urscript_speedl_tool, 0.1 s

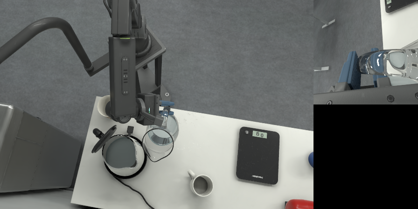R 39 854 234, 86 48 17, -5 41 -91, 20. Camera 1140, 0 96 28, 100 0 0

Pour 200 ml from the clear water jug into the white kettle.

speedl(in_tool([0.026, 0.001, -0.032, -0.24, 0.35, 0.57]), a=5)
rq_move(254)
